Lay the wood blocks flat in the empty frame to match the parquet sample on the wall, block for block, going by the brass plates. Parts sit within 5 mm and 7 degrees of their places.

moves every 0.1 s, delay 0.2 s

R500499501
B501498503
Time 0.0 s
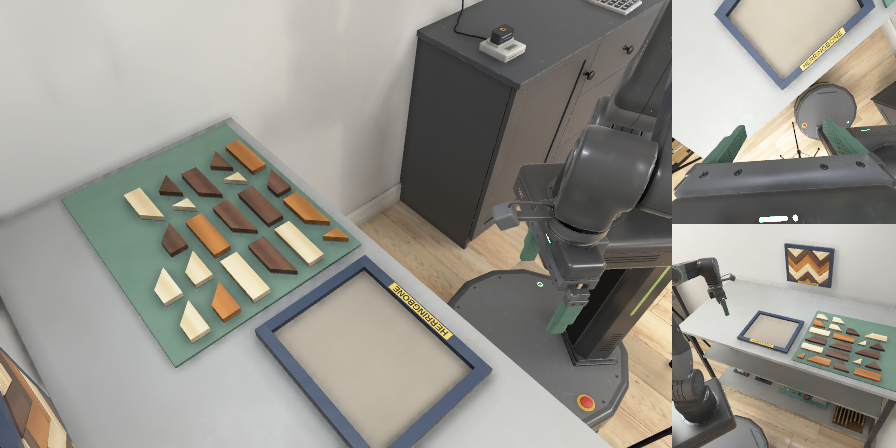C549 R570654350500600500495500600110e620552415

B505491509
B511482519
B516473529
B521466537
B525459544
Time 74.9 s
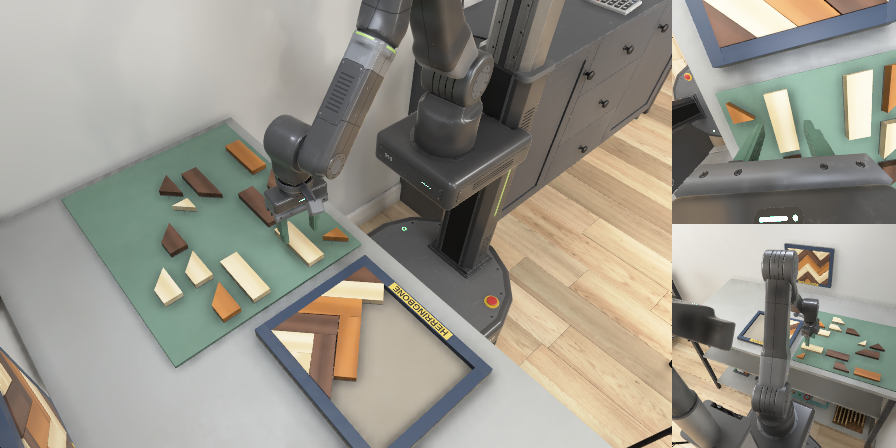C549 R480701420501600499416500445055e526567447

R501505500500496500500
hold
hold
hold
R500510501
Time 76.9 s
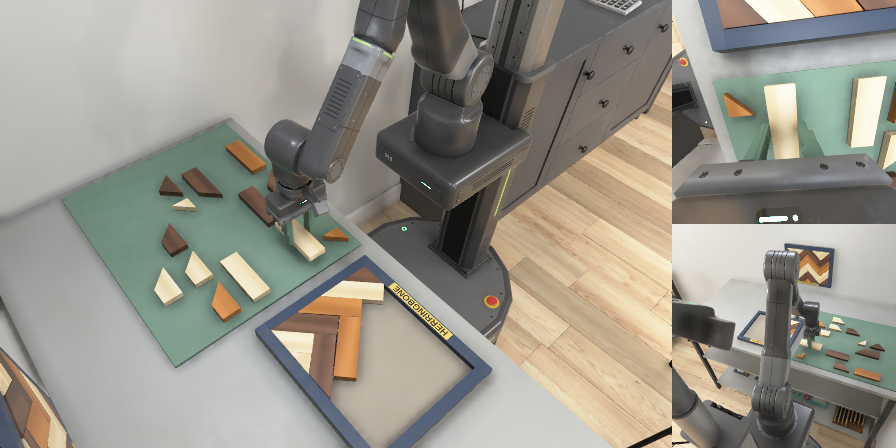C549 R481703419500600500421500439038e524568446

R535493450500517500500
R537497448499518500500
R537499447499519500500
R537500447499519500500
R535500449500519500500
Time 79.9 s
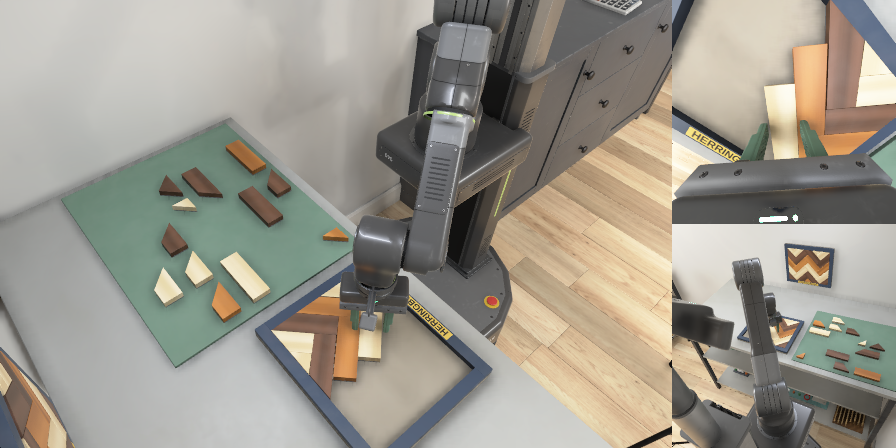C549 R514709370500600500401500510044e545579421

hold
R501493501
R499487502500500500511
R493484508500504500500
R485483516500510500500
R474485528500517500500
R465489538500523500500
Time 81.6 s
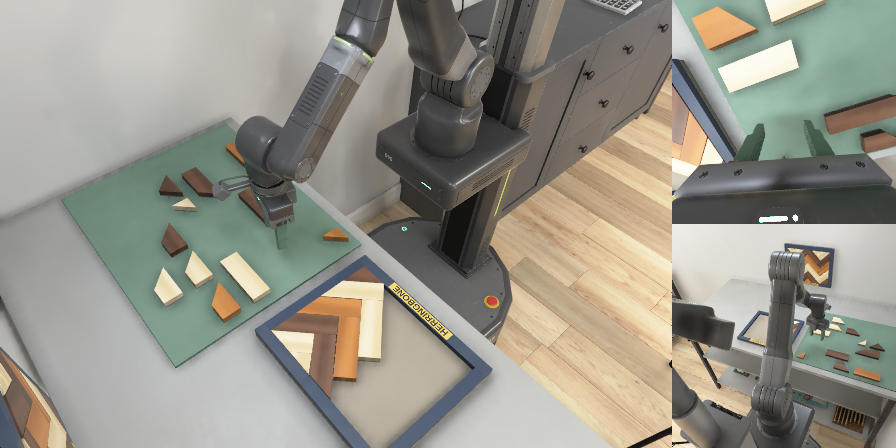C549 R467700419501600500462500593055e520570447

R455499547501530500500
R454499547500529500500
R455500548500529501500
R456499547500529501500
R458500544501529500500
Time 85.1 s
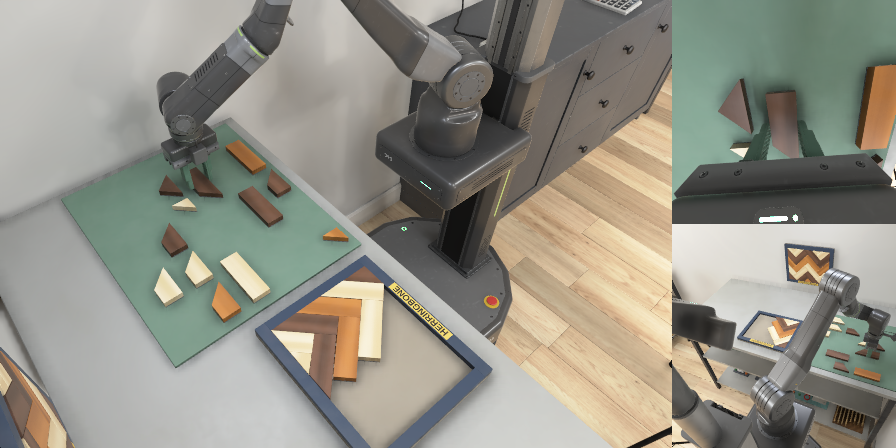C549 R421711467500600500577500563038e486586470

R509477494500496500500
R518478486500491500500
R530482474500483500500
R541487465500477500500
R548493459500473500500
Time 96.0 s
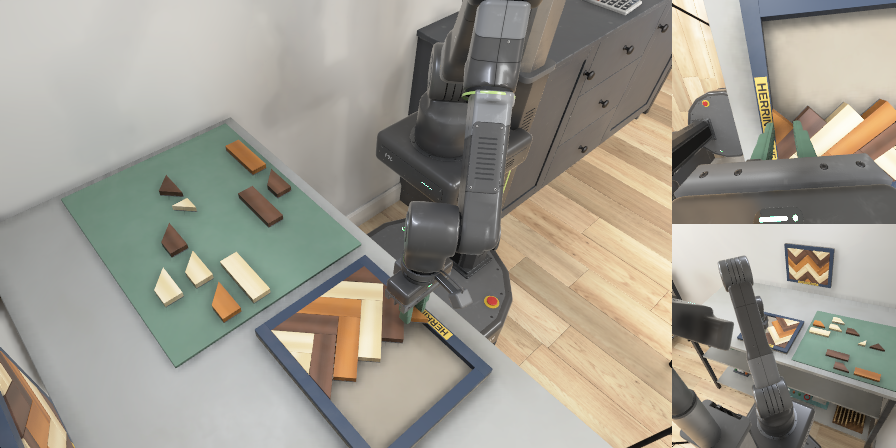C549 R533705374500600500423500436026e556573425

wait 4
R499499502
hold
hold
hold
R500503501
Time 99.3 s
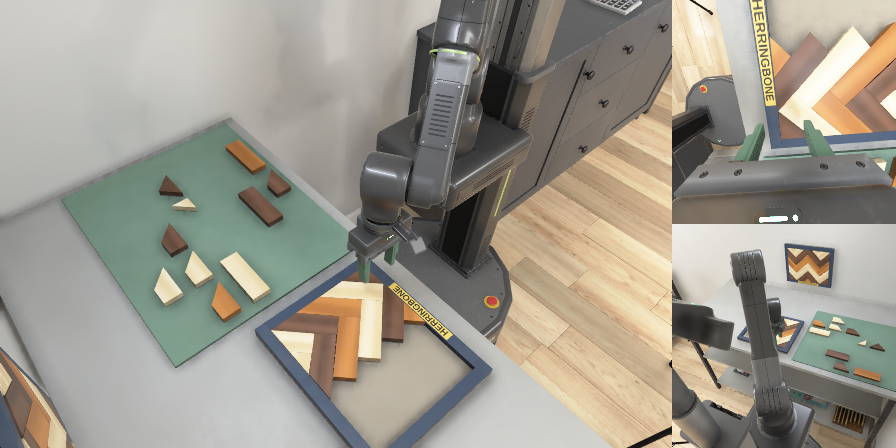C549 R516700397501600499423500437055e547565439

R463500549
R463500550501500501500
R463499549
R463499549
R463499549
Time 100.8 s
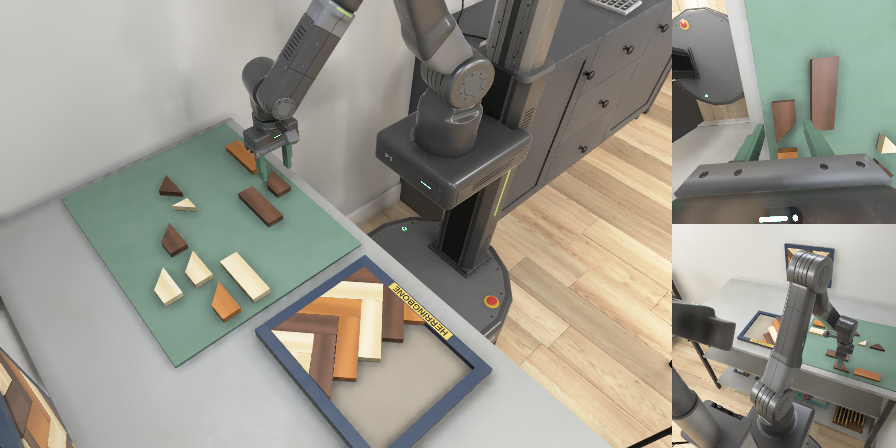C549 R466702466500600500423500437055e513564470

hold
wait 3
R501500499
hold
hold
R501499500
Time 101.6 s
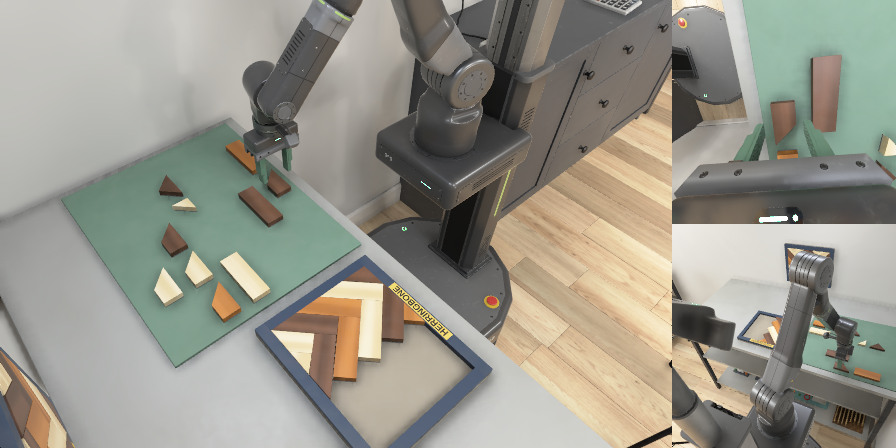C549 R466704466500600500423500437055e512565469

hold
R501501500
R501509500
R501517500
R501517500
R501511500500500500475
hold
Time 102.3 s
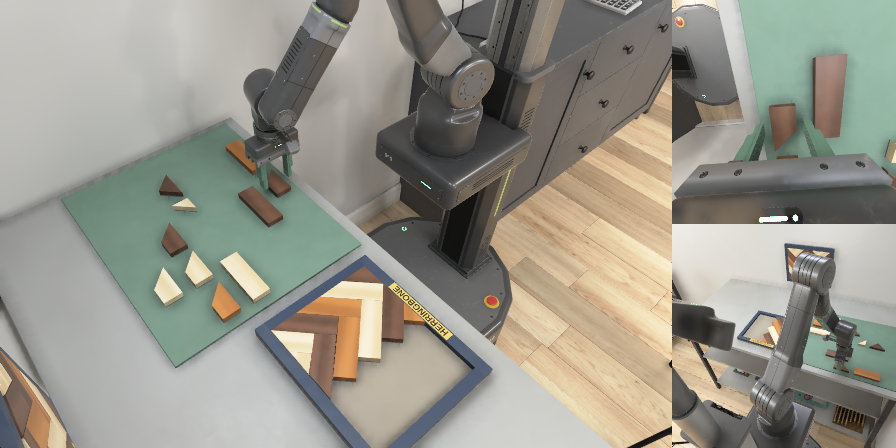C549 R466709465500600500423500437055e509567468

R501500501
hold
hold
hold
R501498500
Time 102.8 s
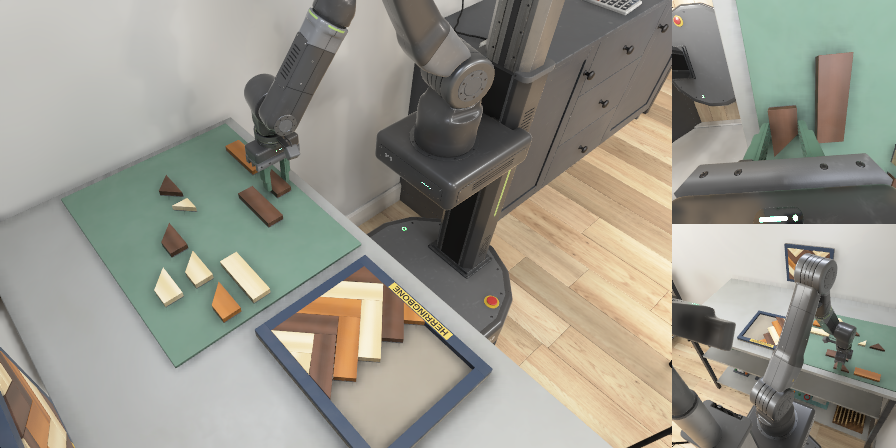C549 R466711465500600500423500437038e507569467

R501490500
R502481499500501500500
R507477492500505500500
R513479483500510500500
R523483470500518500500
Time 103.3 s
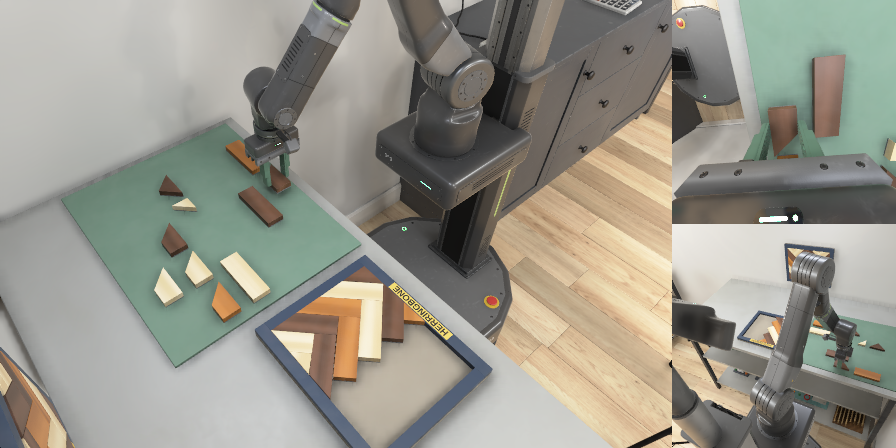C549 R466706465500600500422500438038e510567468

R532488458500525500500
R537493450500530500500
R540497448499532500500
R540499447499533500500
R540500446499533499500
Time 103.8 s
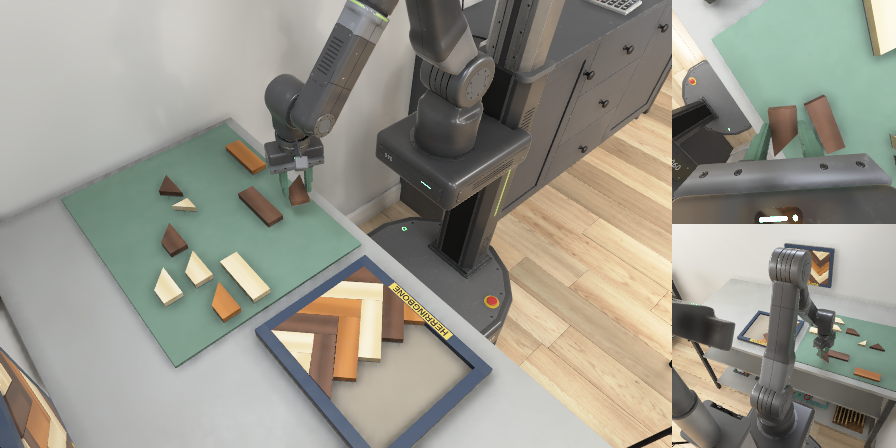C549 R481699444499600501403500476038e524561462

R540500446499533499500
R540500447499533500500
R540500447499534500500
R540500446499534499500
R540500446499533499500
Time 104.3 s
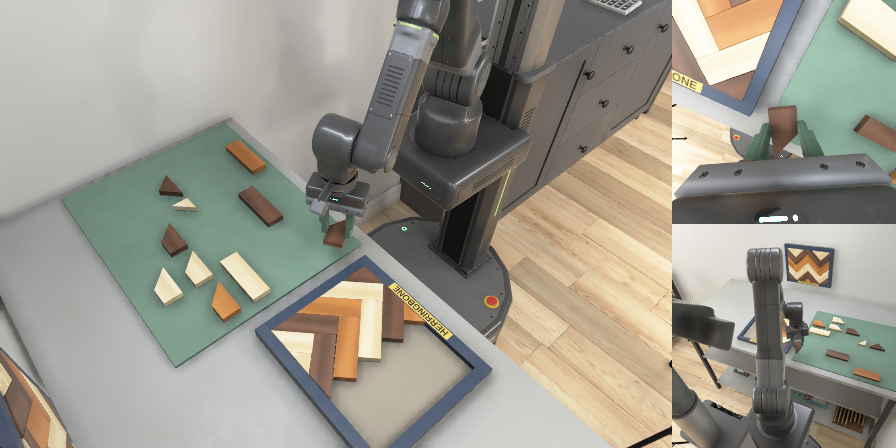C549 R502699415499600501407499537038e538562449

R539500446499533499500
R539499446499533500500
R539500447500533500500
R538501449499533499500
R534501453499533499500
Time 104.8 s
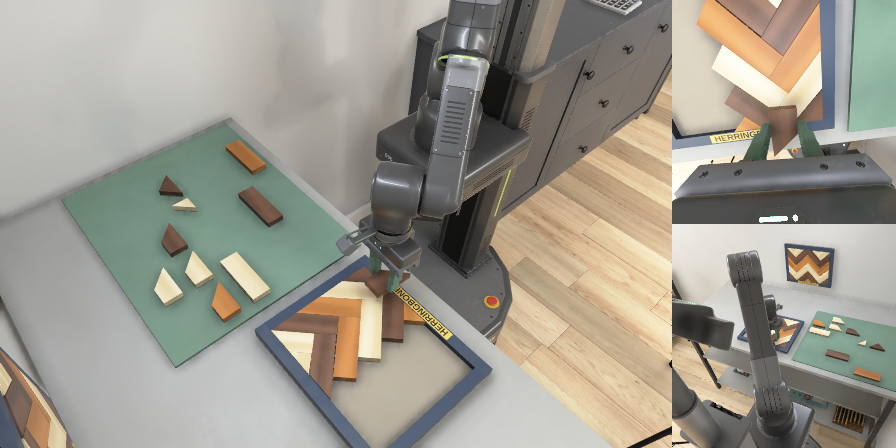C549 R521699388499600500441499581038e550566436

R525503465499532500500
R516507478499529500500
R508509490499522500500
R502510498500514500500
R500509501500507500500
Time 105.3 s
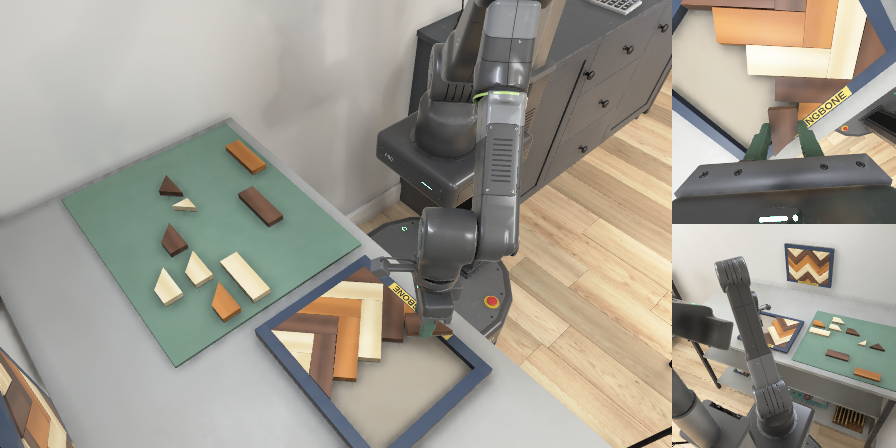C549 R537701366500600500501500600038e559573425

R500507501
R500503501
hold
hold
R500499501
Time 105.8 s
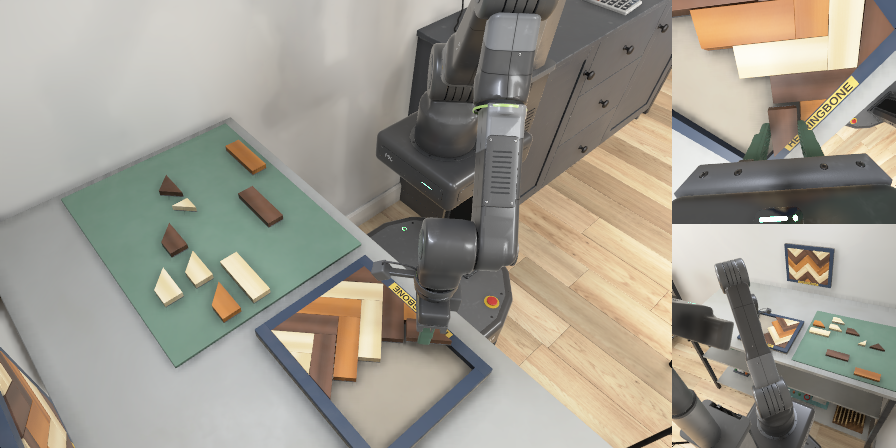C549 R537705366500600500510500599038e559576422

hold
hold
R499499502
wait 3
R500503501
R500507502
R499508505
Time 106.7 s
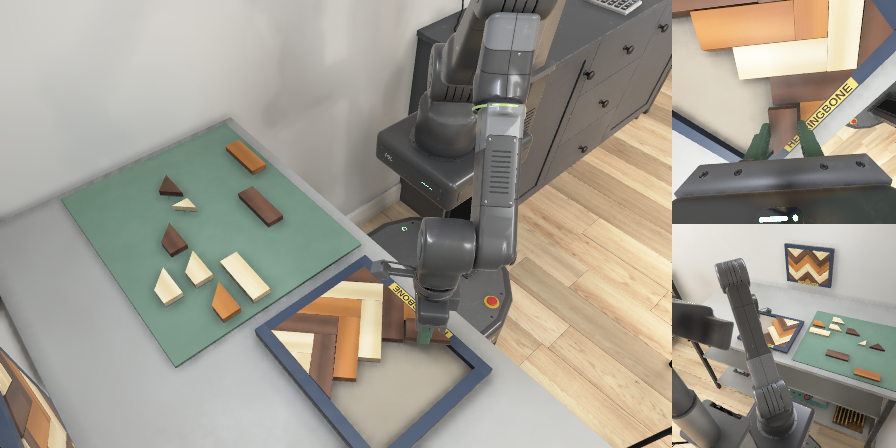C549 R537705366500600500510500599038e559576422

R498506508
R499503506
R500501502499500500510
R500500500500500500506
hold
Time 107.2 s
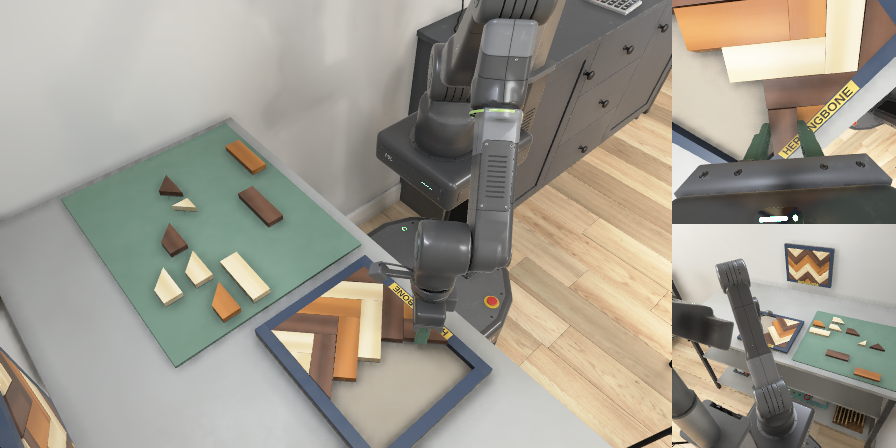C549 R537709368500600500510500599038e558577420

R500499501
hold
hold
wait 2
R500493501
R499487502499500500511
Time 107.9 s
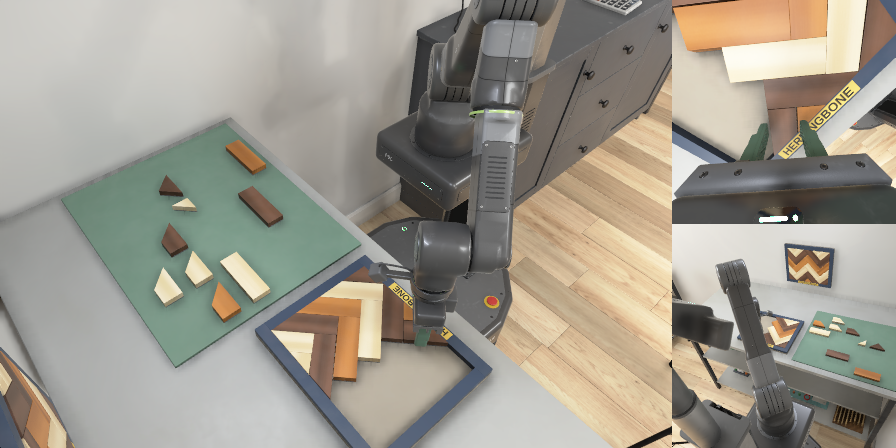C549 R537709368500600500510500599044e558577420

R492484507499501500500
R483483513500502500500
R469485522500505500500
R458489531500507500500
R451494536500508500500
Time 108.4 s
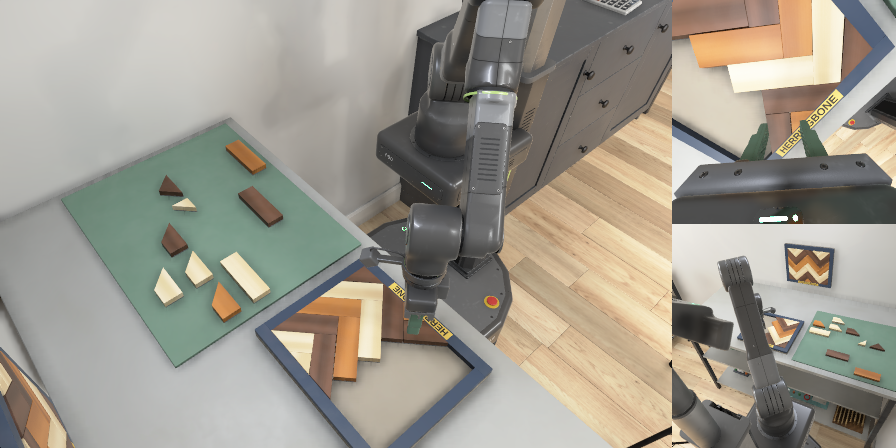C549 R531702371500600500512500599054e556573425

R448498538500508500500
R446500539500508500500
R446499539500508500500
R446499539501508500500
R446499539501508501500
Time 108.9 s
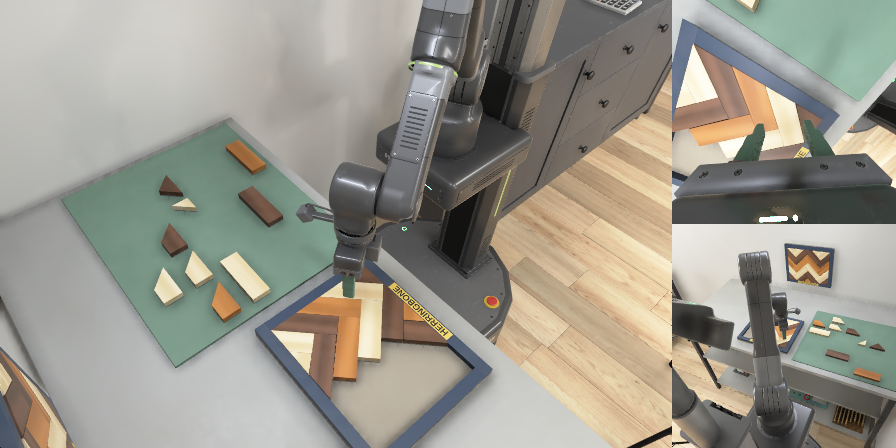C549 R504700391500600499527501596055e542569434

R447499538500508501500
R447499538500509501500
R446499539500509501500
R446499538500508501500
R447500538501508500500
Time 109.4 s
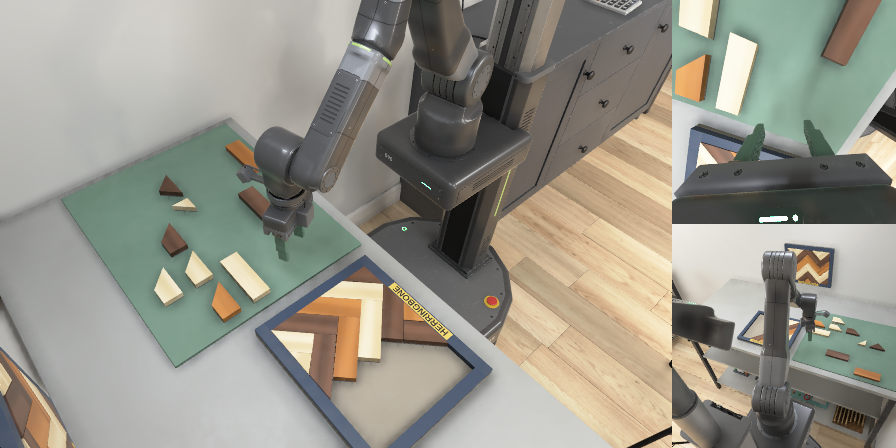C549 R478700410500600500541500591055e525569443

R447500538501508500500
R446499538500508501500
R447499538500508501500
R447499538500509500500
R447500538500509500500
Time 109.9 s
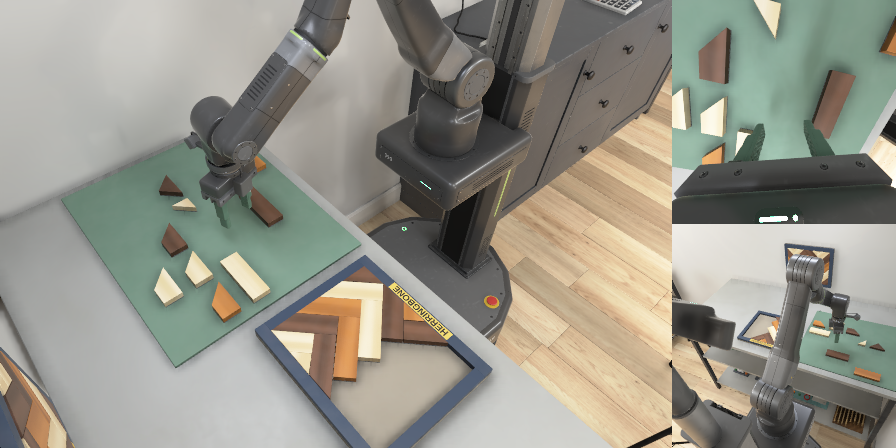C549 R448700431500600500554500584055e508574453

R447500538501508501500
R448499537501508501500
R450499535500508501500
R454501533500508501500
R466503525500508501500
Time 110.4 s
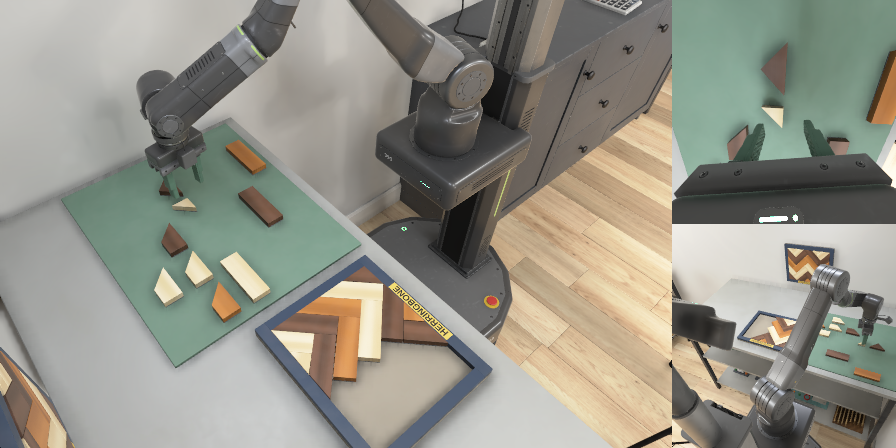C549 R416700454501600500568500573055e491584463

R479505516500507500500
R490506507500505500500
R498507501501504501500
R501504499
hold
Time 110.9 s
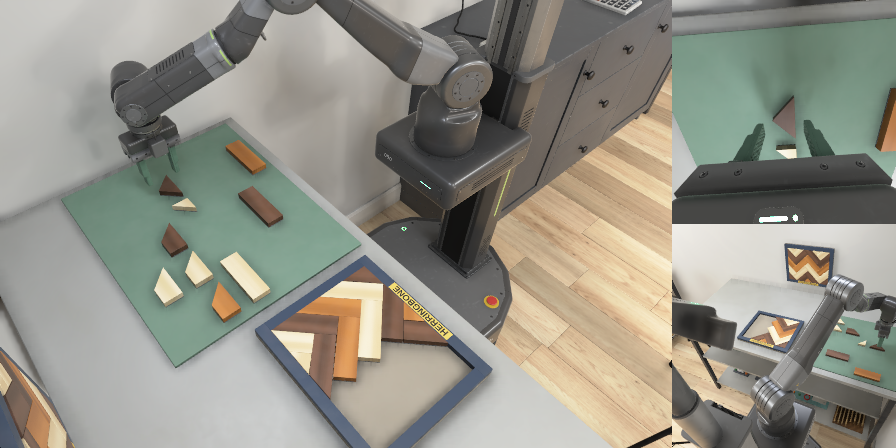C549 R402703463501600499576500565055e480594469

hold
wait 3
R503499499
hold
hold
hold
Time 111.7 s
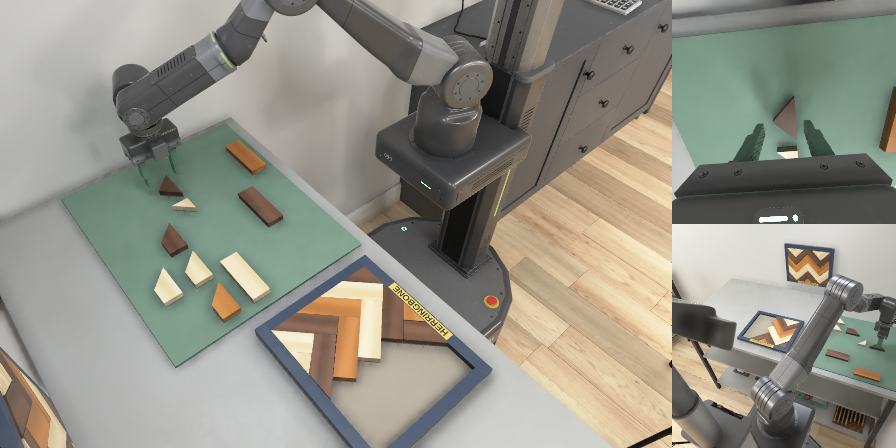C549 R403704463500600500577500563055e480594469

R501509499
R502518499
R502517500
R501509500500500500474
R501503500
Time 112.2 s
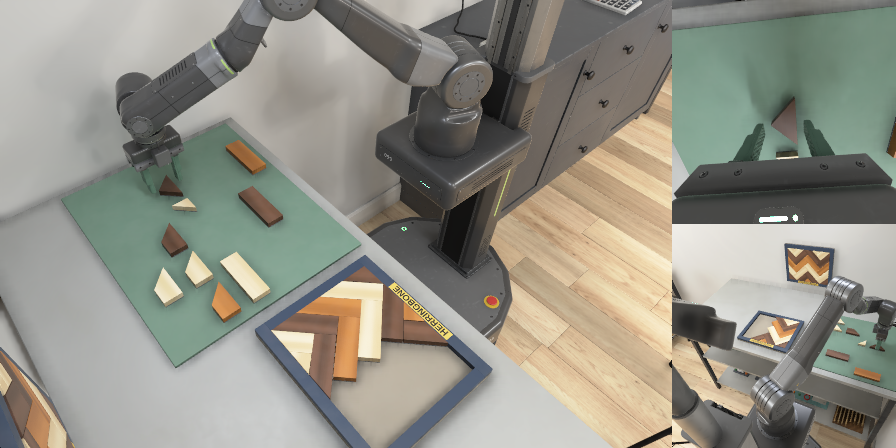C549 R403709463500600500577500563055e479596468

hold
hold
hold
hold
R502498500
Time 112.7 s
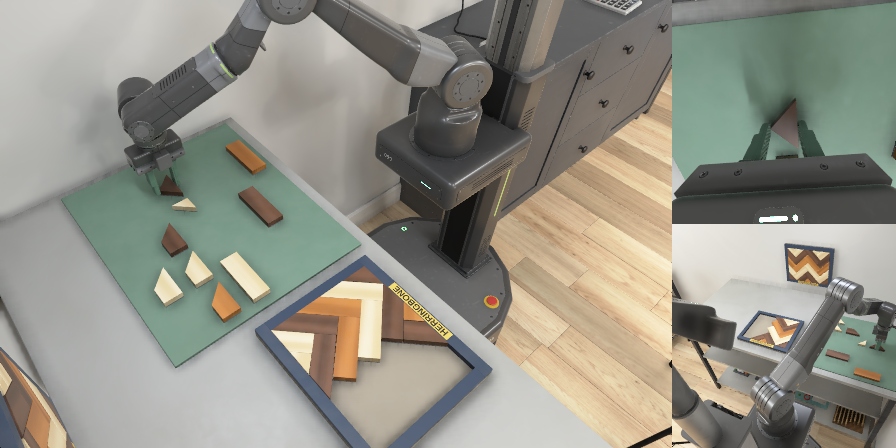C549 R403711463500600500577500563038e478598468

R502490500
R502480499500499500500
R508476494500497500500
R517478488500493500500
R531483478500488500500
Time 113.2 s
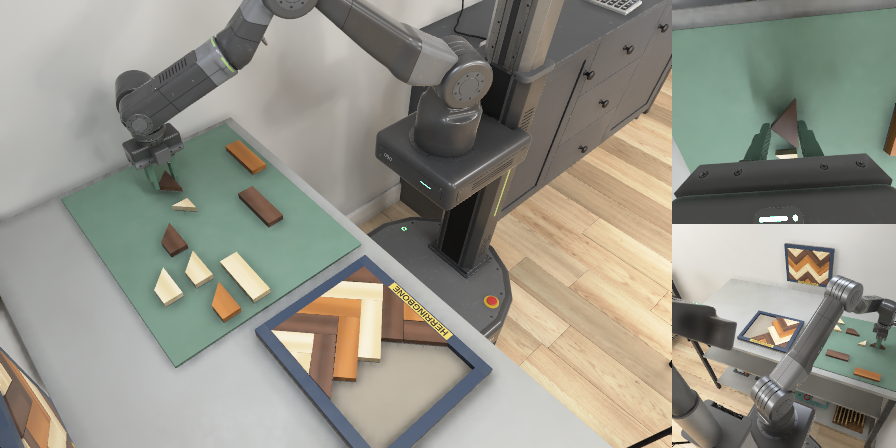C549 R403706463500600500577500564038e480595468

R542487470500483500500
R548492465500480500500
R551497463500479500500
R552499462500479499500
R553499462500479499500
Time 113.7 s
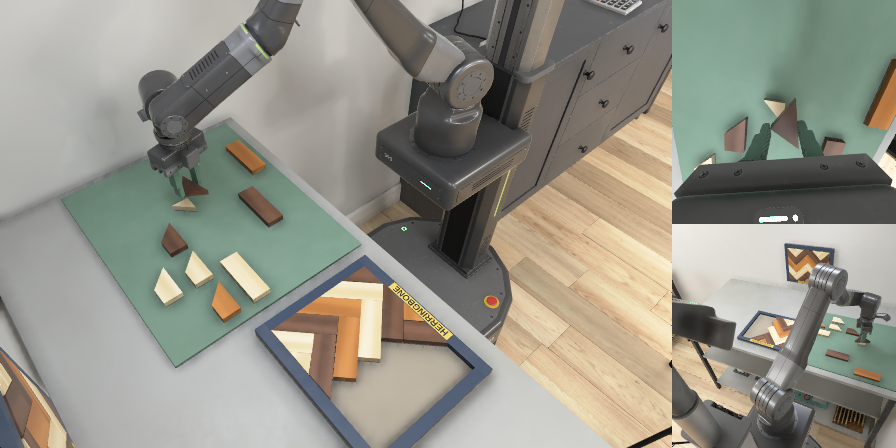C549 R423699448500600500555500583038e492583463

R552499463499479500500
R552499463499479500500
R552499462500479499500
R552500462500478499500
R552500463500478500500
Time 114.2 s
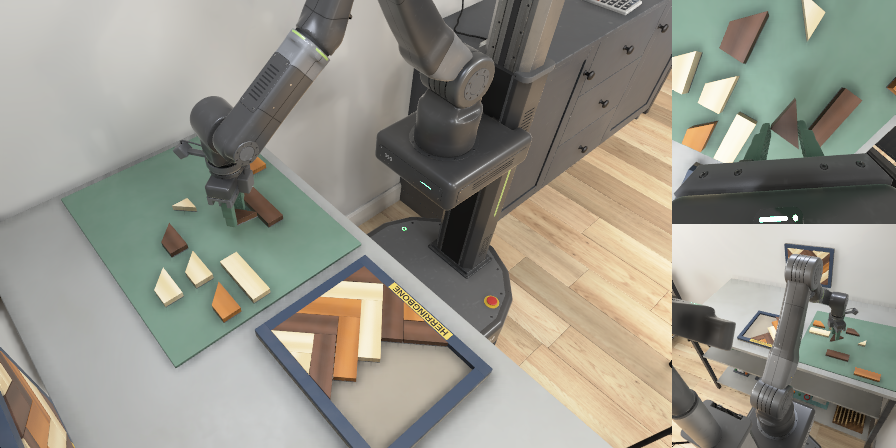C549 R451699427500600500518500598038e509574453

R552499463500479500500
R551499463499479499500
R551500463499479499500
R551500463500479500500
R552499463500479500500
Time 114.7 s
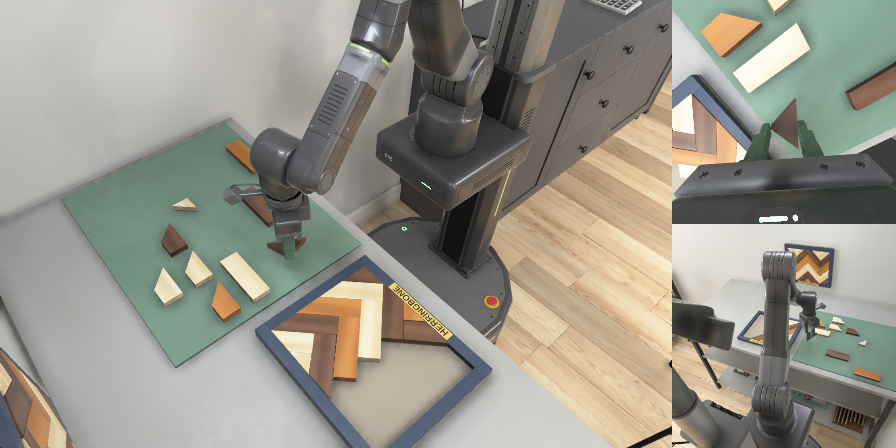C549 R479699406500600500478500597038e525570443

R552499463499479499500
R551499463499478499500
R551499463500478500500
R551499463500479500500
R551499463500479499500
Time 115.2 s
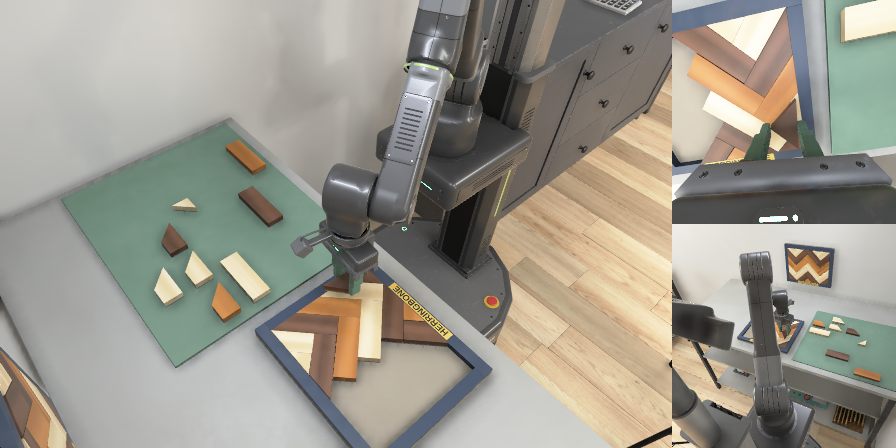C549 R507699385500600500441500580038e541569434

R551499464499479499500
R551499464499479499500
R551500464500479500500
R548500465500478500500
R544500468499479499500
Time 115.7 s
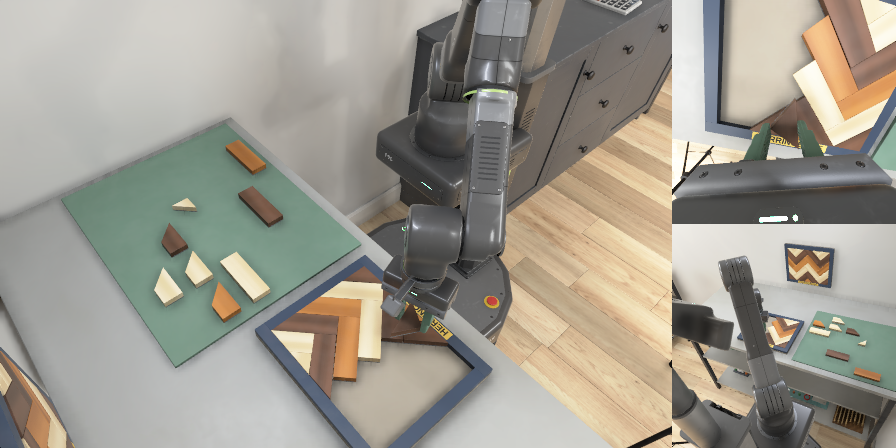C549 R534699364500600500414500551038e556573425

R533503476499480499500
R522507486500481500500
R510509494500486500500
R503510499499491500500
R499508500
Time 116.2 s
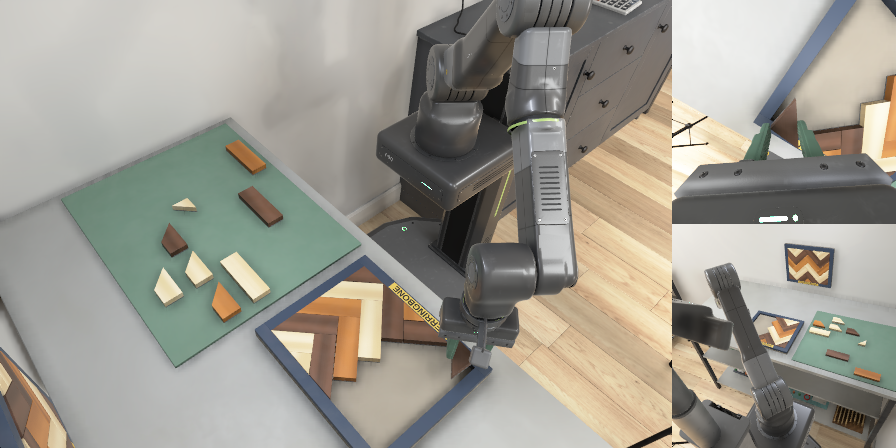C549 R553702350500600501401500515038e567580417

R499506501500499500500
R500503501
R500501502
hold
hold
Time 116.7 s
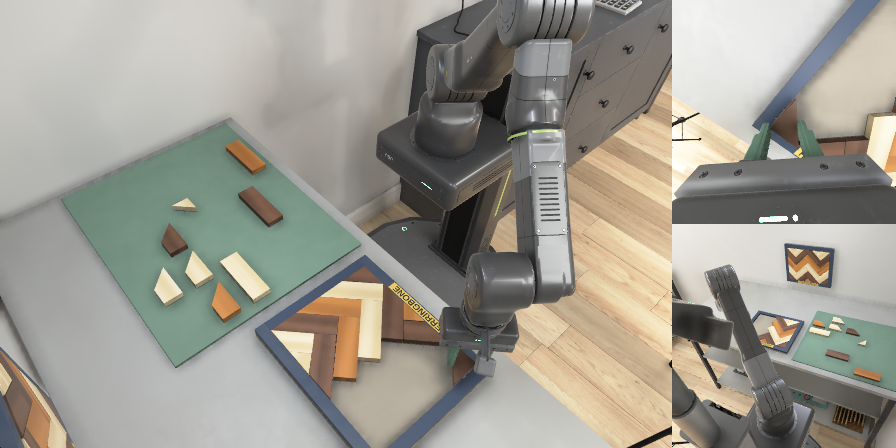C549 R553705350500600500400500510038e567582415

hold
hold
hold
R499499502
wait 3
R500503502
R500507502
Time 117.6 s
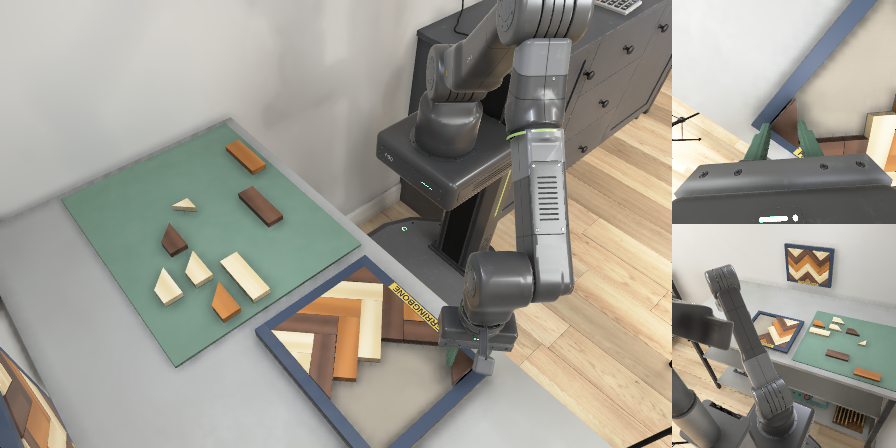C549 R552705350500600500400500510038e567582415

R501509501
R503507501
R503504501
R501502501500500500510
R499500501500500500507
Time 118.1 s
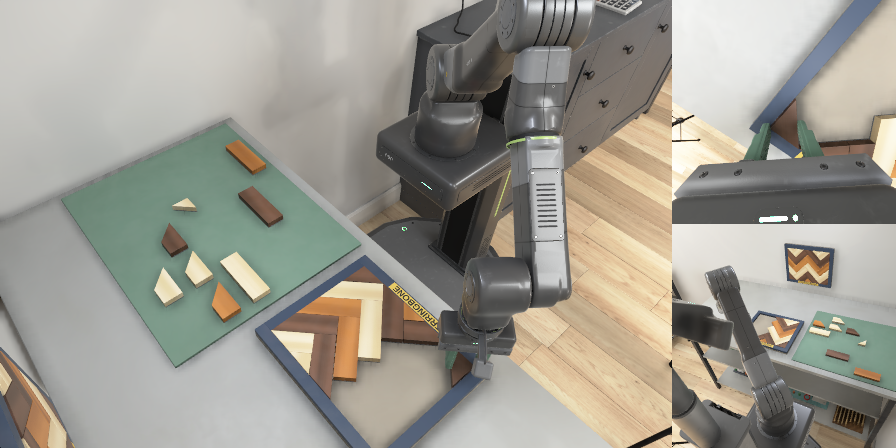C549 R553709350500600500400500510038e568584413

hold
hold
hold
hold
hold
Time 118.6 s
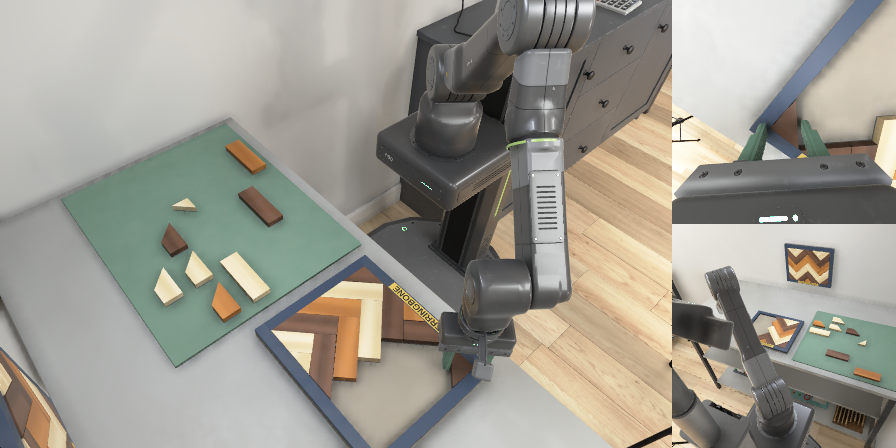C549 R553710350500600500400500510048e568584413

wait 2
R500493501
R499487502500501500511
R491483506499505500500
R481482511500512500500
R465484518500521500500
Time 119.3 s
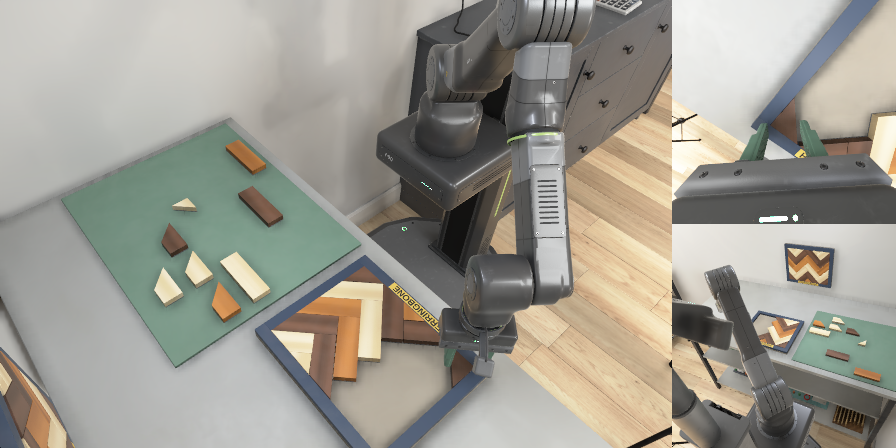C549 R552706351500600500401500511045e568583414

R452488524500529500500
R443493529500534500500
R440497531500536500500
R439499532500536500500
R439499531500536500500
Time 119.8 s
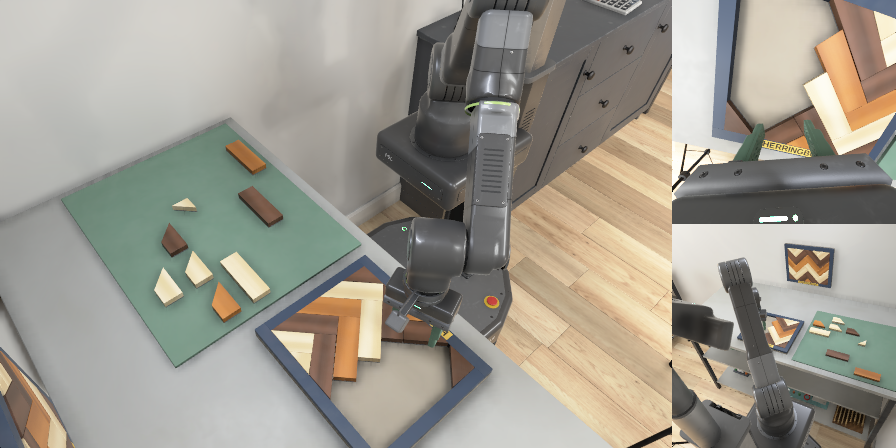C549 R532700361500600500414500551056e556576422

R439499531500536501500
R440500531500537501500
R440499532500537500500
R439499532500536500500
R439499531500536501500
